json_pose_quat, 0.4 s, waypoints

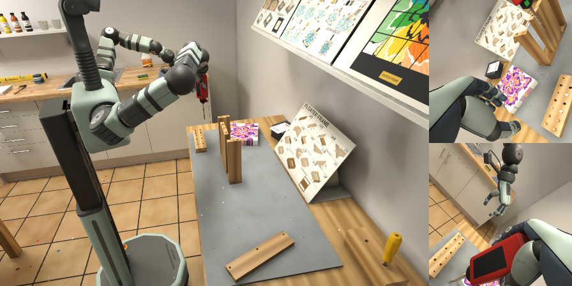R 481 35 397, 2 13 -99, 30 94 13, 25, tips -17 18 96, 18 51 103, 6 61 105, -13 61 102. L 496 258 309, -1 -1 -100, -80 61 0, 36, tips 13 -15 104, 17 -63 106, 4 -63 105, -11 -63 102. Base. Camera 107 -1084 816, 31 79 -53, 92 -40 -7
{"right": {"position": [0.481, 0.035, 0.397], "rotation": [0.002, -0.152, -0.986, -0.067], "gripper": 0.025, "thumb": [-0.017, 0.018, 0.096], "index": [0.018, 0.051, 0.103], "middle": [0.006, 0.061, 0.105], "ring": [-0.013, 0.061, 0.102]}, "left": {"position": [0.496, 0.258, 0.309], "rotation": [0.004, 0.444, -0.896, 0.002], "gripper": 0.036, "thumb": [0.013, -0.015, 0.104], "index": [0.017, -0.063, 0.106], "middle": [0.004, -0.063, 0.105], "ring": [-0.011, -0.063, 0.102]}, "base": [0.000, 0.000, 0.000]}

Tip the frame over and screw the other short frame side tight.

{"right": {"position": [0.475, 0.130, 0.366], "rotation": [-0.001, -0.144, -0.987, -0.068], "gripper": 0.010, "thumb": [0.007, 0.064, 0.079], "index": [0.017, 0.031, 0.093], "middle": [0.004, 0.044, 0.098], "ring": [-0.011, 0.052, 0.099]}, "left": {"position": [0.495, 0.269, 0.309], "rotation": [0.001, 0.459, -0.888, -0.002]}, "base": [0.000, 0.000, 0.001]}
